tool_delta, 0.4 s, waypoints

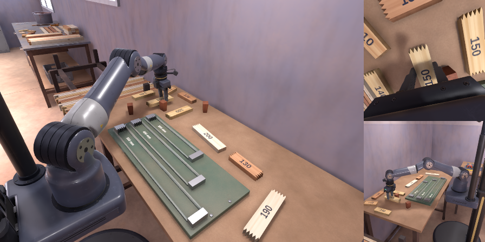R -92 544 1083, 8 100 5, 60 -1 -80, 44. Base. Camera 590, 1 54 84, 100 -2 0

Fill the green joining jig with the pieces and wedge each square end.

R470523436498500520490 B500500500
